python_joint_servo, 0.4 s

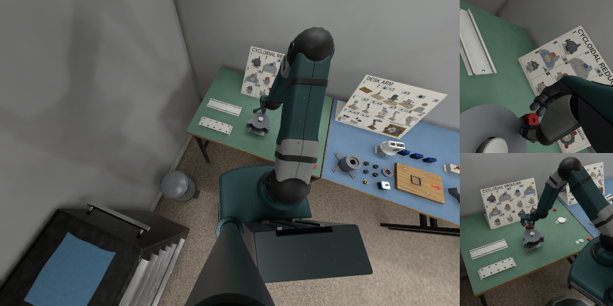R joints 9 51 114 -23 -12, 585 -80 130, 1 -13 -99, 100 1 1, 29, tips 18 26 124, 21 69 125, 4 70 125. Torso joints 801. Base. Camera -6 168 927, 36 -2 -93, -7 -100 0
arm.servo_j([0.164, 0.888, 1.988, -0.397, -0.216])
arm.gripper.move(0.029)
arm.move_thumb(0.018, 0.026, 0.124)
arm.move_index(0.021, 0.069, 0.125)
arm.move_middle(0.004, 0.070, 0.125)
torso.move(0.801)
base.move(0.000, 0.000, 0.000)

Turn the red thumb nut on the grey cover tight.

arm.servo_j([0.156, 0.893, 2.001, -0.440, -0.390])
arm.gripper.move(0.030)
arm.move_thumb(0.016, 0.025, 0.124)
